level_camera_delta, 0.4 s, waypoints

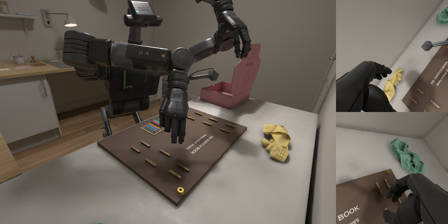R 42 276 436, 0 100 1, -14 1 -99, 23, tips 14 28 124, 24 65 125, 6 66 125, -10 40 66, -21 39 60. L 215 54 653, 0 100 0, -47 0 88, 96, tips 15 12 123, 21 -106 124, 4 -106 125, -13 -107 122, -28 -104 102. Camera 1121, 2 42 91, 100 -4 0

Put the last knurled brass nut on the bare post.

R502524380499507500500t500500500i500500500m500500500r500500500l501500500 L500500500
